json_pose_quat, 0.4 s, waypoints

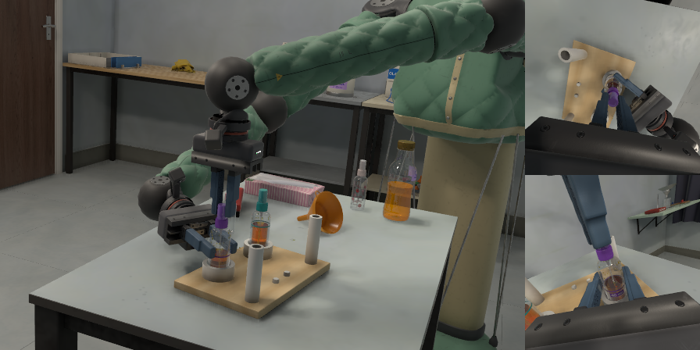R 1047 77 68, 15 98 -14, 99 -15 -1, 35. L 1043 75 139, 0 0 -100, 28 -96 0, 15. Base. Camera 1727 757 449, -73 -64 -25, -67 73 9
{"right": {"position": [1.047, 0.077, 0.068], "rotation": [0.430, -0.573, -0.491, -0.496], "gripper": 0.035}, "left": {"position": [1.043, 0.075, 0.139], "rotation": [0.002, -0.990, -0.142, 0.001], "gripper": 0.015}, "base": [0.000, 0.000, 0.000]}

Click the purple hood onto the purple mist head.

{"right": {"rotation": [0.429, -0.573, -0.492, -0.496], "gripper": 0.033}, "left": {"position": [1.043, 0.075, 0.142], "rotation": [0.001, -0.990, -0.142, 0.002], "gripper": 0.010}}
